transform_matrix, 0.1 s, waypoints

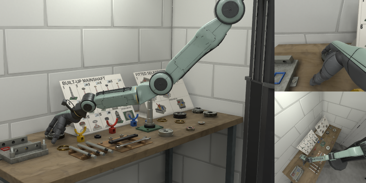R 832 -244 847, 55 17 -81, 33 -95 2, 77, tips 20 -7 149, 20 125 148, 8 53 90, -13 48 80. Base. Camera 667 1478 1362, -14 -97 -17, -99 14 0
matrix: 0.766 0.326 0.553 0.832 0.277 -0.945 0.174 -0.244 0.580 0.020 -0.815 0.847; gripper: 0.077; thumb: 0.020 -0.007 0.149; index: 0.020 0.125 0.148; middle: 0.008 0.053 0.090; ring: -0.013 0.048 0.080
base: 0.000 0.000 0.000

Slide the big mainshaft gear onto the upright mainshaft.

matrix: 0.778 0.326 0.538 0.831 0.268 -0.945 0.185 -0.242 0.569 0.000 -0.823 0.845; gripper: 0.071; thumb: 0.020 -0.004 0.149; index: 0.019 0.116 0.151; ring: -0.013 0.049 0.080
